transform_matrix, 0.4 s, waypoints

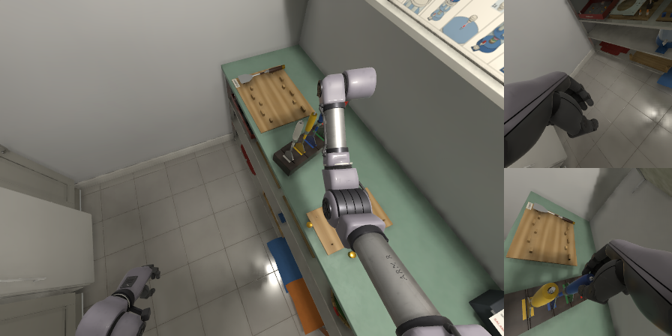R 711 -340 302, 1 -4 -100, 97 -24 2, 18, tips 15 30 124, 22 62 125, 5 62 125, -12 42 56, -28 40 51. L 195 337 73, -21 0 -98, -98 4 21, 26, tips 15 -26 124, 22 -68 126, 5 -68 126, -11 -40 66, -27 -38 59. Base. Camera 221 -7 851, 44 -5 -90, -11 -99 0
right matrix: 0.237 0.971 0.013 0.711 0.971 -0.237 -0.041 -0.340 -0.037 0.023 -0.999 0.302; gripper: 0.018; thumb: 0.015 0.030 0.124; index: 0.022 0.062 0.125; middle: 0.005 0.062 0.125; ring: -0.012 0.042 0.056; little: -0.028 0.040 0.051
left matrix: -0.036 -0.977 -0.211 0.195 -0.999 0.038 -0.004 0.337 0.012 0.211 -0.977 0.073; gripper: 0.026; thumb: 0.015 -0.026 0.124; index: 0.022 -0.068 0.126; middle: 0.005 -0.068 0.126; ring: -0.011 -0.040 0.066; little: -0.027 -0.038 0.059
base: 0.000 0.000 0.000

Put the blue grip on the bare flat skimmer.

right matrix: 0.238 0.971 0.020 0.711 0.971 -0.237 -0.042 -0.340 -0.036 0.029 -0.999 0.294; gripper: 0.005; thumb: 0.016 0.029 0.124; index: 0.022 0.063 0.125; middle: 0.005 0.063 0.125; little: -0.027 0.040 0.051
left matrix: -0.036 -0.977 -0.211 0.195 -0.999 0.038 -0.004 0.337 0.012 0.211 -0.978 0.073; gripper: 0.027; index: 0.023 -0.068 0.126; ring: -0.012 -0.040 0.065
